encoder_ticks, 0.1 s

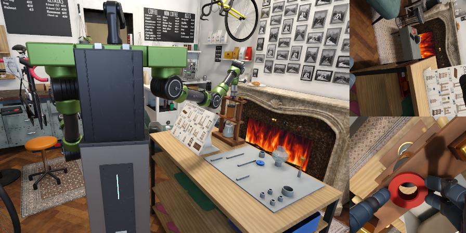R joints 56 67 65 24 -96 153, 512 -775 357, 2 1 -100, -95 31 -1, 42, tips 0 -30 145, 12 29 146, -12 28 146. L joints 23 11 98 103 -86 86, 610 195 184, 57 -72 -40, -10 -54 84, 126, tips 0 75 145, 12 -74 147, -12 -74 147. Torso joints 577. Base. Camera -861 -97 657, 94 -17 -31, -17 -99 2
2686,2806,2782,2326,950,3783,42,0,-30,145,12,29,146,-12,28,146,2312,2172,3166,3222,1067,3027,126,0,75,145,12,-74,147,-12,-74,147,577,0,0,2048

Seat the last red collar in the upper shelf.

2686,2805,2782,2327,951,3783,27,0,-29,145,12,29,147,-12,28,147,2312,2172,3166,3222,1067,3027,126,0,75,145,12,-74,147,-12,-74,147,576,0,0,2048
